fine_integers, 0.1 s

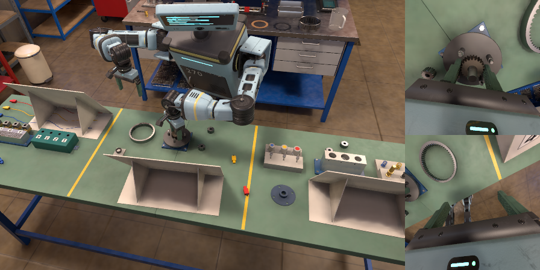R 387 -258 176, 1 0 -100, 0 -100 0, 110. L 440 28 47, 0 0 -100, -47 -88 0, 50. Base. Camera 1221 633 1055, -60 -35 -72, -48 88 -3
38698,-25832,17567,-31381,2,-124,11000,43996,2810,4693,-30455,7591,60,5036,0,0,0

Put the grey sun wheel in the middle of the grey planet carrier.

38692,-25807,17572,-31383,2,-124,11000,43933,2888,4593,-30455,7591,61,6536,10,-13,-1
